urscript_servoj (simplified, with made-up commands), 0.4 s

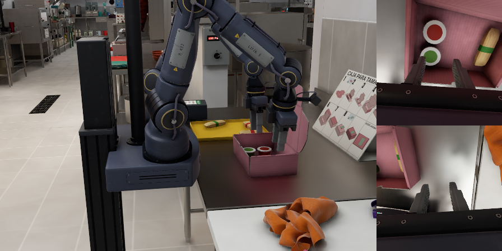R joints -13 15 -32 112 4 54 -21, 383 -274 962, 0 26 -97, 1 -97 -26, 35. L joints -37 36 -14 110 -7 40 37, 401 31 915, 1 -11 -99, 11 -99 11, 47. Torso joints 513. Base. Camera -1 -1405 1366, 10 95 -28, 99 -11 -2
right: servoj([-0.2306, 0.2569, -0.5600, 1.9515, 0.0646, 0.9449, -0.3605])
right: rq_move(173)
left: servoj([-0.6389, 0.6301, -0.2454, 1.9171, -0.1218, 0.7038, 0.6425])
left: rq_move(147)
set_torso([0.513])
set_base([0.000, 0.000, 0.0000])

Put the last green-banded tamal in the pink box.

right: servoj([-0.2313, 0.2566, -0.5603, 1.9518, 0.0636, 0.9443, -0.3594])
left: servoj([-0.4769, 0.4446, -0.3546, 2.0926, -0.1949, 0.6644, 0.5188])
left: rq_move(140)
set_base([0.000, 0.000, 0.0001])
